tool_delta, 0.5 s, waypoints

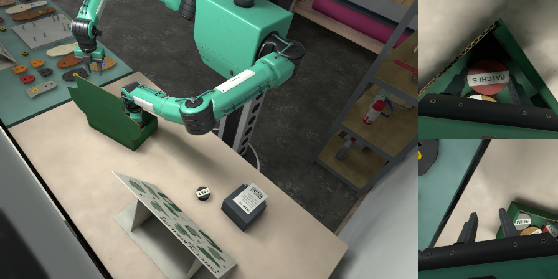R -428 825 1038, 0 100 1, 100 0 -4, 40. L -218 968 849, 1 100 0, 16 0 -99, 71. Base. Camera 987, 8 76 64, 99 -11 0

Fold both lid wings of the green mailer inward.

R500500500 L500502500499500500515 B500500500
